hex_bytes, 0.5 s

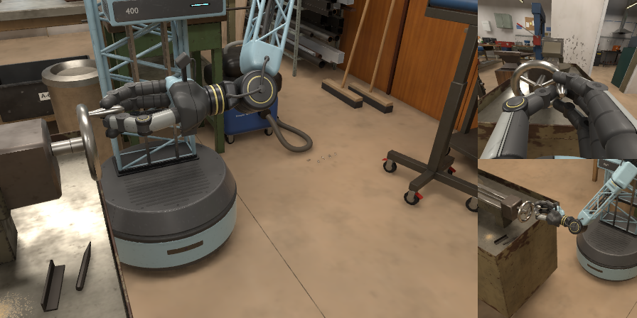R -228 326 668, -92 1 -39, -39 -1 92, 7, tips 0 -11 173, 30 0 174, 0 20 178, -30 2 175. Camera 1223, 0 53 85, 100 0 0

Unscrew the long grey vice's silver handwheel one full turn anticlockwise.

8EA4DD7FE800800800FFF80080080D8007F48058007BB7E48007F2801
